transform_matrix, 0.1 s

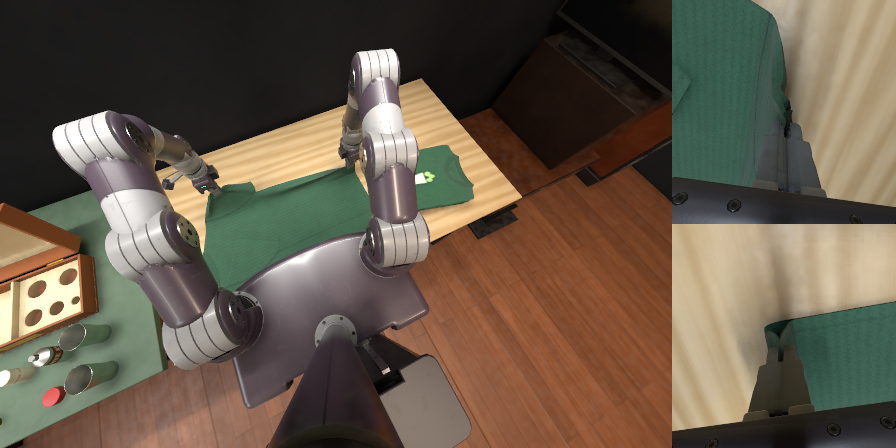R 474 -311 57, 1 0 -100, -100 0 -1, 3. L 533 195 128, 2 0 -100, 100 0 2, 4. Base. Camera -6 -24 837, 32 -15 -94, -42 -91 0
right matrix: -0.003 -1.000 0.006 0.474 -1.000 0.003 -0.003 -0.311 0.003 -0.006 -1.000 0.057; gripper: 0.003
left matrix: 0.003 1.000 0.017 0.533 1.000 -0.003 0.003 0.195 0.003 0.017 -1.000 0.128; gripper: 0.004
base: 0.000 0.000 0.000

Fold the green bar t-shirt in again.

right matrix: -0.003 -1.000 0.003 0.467 -1.000 0.003 -0.003 -0.311 0.003 -0.003 -1.000 0.062; gripper: 0.005
left matrix: 0.003 1.000 0.010 0.509 1.000 -0.003 0.002 0.195 0.002 0.010 -1.000 0.140; gripper: 0.006
